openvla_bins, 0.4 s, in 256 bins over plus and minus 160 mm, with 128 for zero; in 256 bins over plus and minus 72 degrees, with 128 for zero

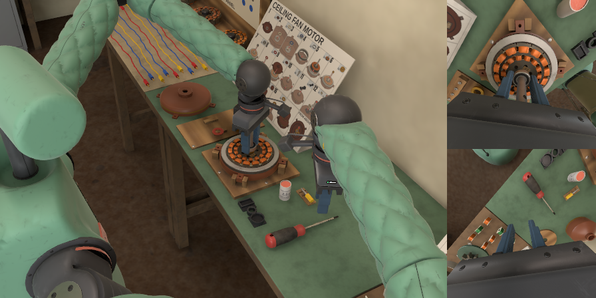R 200 105 1055, 0 76 65, 6 -65 76, 30. L 71 -12 1385, 0 76 65, -55 54 -63, 34. Camera 963, -1 -76 -65

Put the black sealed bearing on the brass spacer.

128 128 128 128 128 128 69 127 128 128 128 128 128 114
